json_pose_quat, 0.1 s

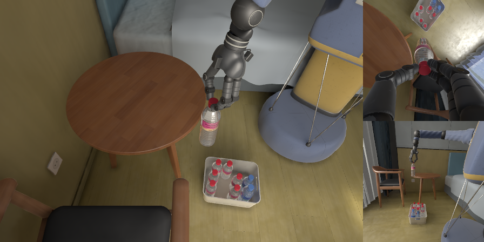R 854 -241 847, 23 -5 -97, 35 94 4, 19, tips 0 -21 176, 15 18 178, -15 22 178. Camera 1286 -2 1363, -46 -40 -79, -66 75 1
{"arm": {"position": [0.854, -0.241, 0.847], "rotation": [0.120, 0.178, 0.977, -0.001], "gripper": 0.019, "thumb": [0.000, -0.021, 0.176], "index": [0.015, 0.018, 0.178], "middle": [-0.015, 0.022, 0.178]}}

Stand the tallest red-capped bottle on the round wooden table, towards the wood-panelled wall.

{"arm": {"position": [0.867, -0.281, 0.886], "rotation": [0.122, 0.179, 0.976, -0.003], "gripper": 0.004, "thumb": [0.000, 0.000, 0.167], "index": [0.015, 0.004, 0.172], "middle": [-0.015, 0.004, 0.171]}}
